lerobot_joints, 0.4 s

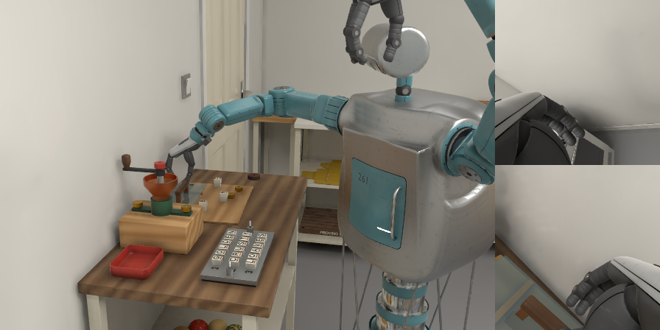R joints 114 93 -112 105 57 -62 58, 458 -561 943, 0 0 -100, 81 -59 0, 27, tips 15 26 125, 24 68 125, 6 68 125. L joints 147 41 -74 69 -90 115 -150, 451 300 1406, 0 0 -100, -100 0 0, 45, tips 15 -17 124, 21 -77 125, 4 -77 125. Torso joints 278. Base. Camera 985 899 1471, -45 -84 -30, -89 47 1
{"right_j1.pos": 114.0, "right_j2.pos": 92.6, "right_j3.pos": -111.9, "right_j4.pos": 104.8, "right_j5.pos": 56.7, "right_j6.pos": -61.5, "right_j7.pos": 58.5, "right_grip.pos": 28, "right_thumb_x.pos": 14.9, "right_thumb_y.pos": 25.8, "right_thumb_z.pos": 124.5, "right_index_x.pos": 23.7, "right_index_y.pos": 68.0, "right_index_z.pos": 125.4, "right_middle_x.pos": 6.4, "right_middle_y.pos": 68.1, "right_middle_z.pos": 125.0, "left_j1.pos": 146.9, "left_j2.pos": 40.6, "left_j3.pos": -73.5, "left_j4.pos": 69.3, "left_j5.pos": -90.2, "left_j6.pos": 115.2, "left_j7.pos": -150.1, "left_grip.pos": 46, "left_thumb_x.pos": 15.2, "left_thumb_y.pos": -17.2, "left_thumb_z.pos": 124.1, "left_index_x.pos": 21.0, "left_index_y.pos": -76.6, "left_index_z.pos": 125.4, "left_middle_x.pos": 4.2, "left_middle_y.pos": -77.0, "left_middle_z.pos": 125.1, "t1.pos": 278.2, "forward.pos": 0.0, "left.pos": 0.0, "turn_left.pos": 0.0}

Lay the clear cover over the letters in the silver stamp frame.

{"right_j1.pos": 113.5, "right_j2.pos": 92.8, "right_j3.pos": -112.4, "right_j4.pos": 105.3, "right_j5.pos": 55.6, "right_j6.pos": -60.5, "right_j7.pos": 59.3, "right_grip.pos": 28, "right_thumb_x.pos": 15.0, "right_thumb_y.pos": 25.8, "right_thumb_z.pos": 124.6, "right_index_x.pos": 23.6, "right_index_y.pos": 67.7, "right_index_z.pos": 125.5, "right_middle_x.pos": 6.3, "right_middle_y.pos": 68.1, "right_middle_z.pos": 125.0, "left_j1.pos": 146.9, "left_j2.pos": 40.6, "left_j3.pos": -73.5, "left_j4.pos": 69.3, "left_j5.pos": -90.2, "left_j6.pos": 115.2, "left_j7.pos": -150.1, "left_grip.pos": 47, "left_thumb_x.pos": 15.4, "left_thumb_y.pos": -17.1, "left_thumb_z.pos": 124.1, "left_index_x.pos": 21.0, "left_index_y.pos": -76.4, "left_index_z.pos": 125.2, "left_middle_x.pos": 4.2, "left_middle_y.pos": -77.4, "left_middle_z.pos": 124.9, "t1.pos": 278.2, "forward.pos": 0.1, "left.pos": 0.2, "turn_left.pos": 0.0}
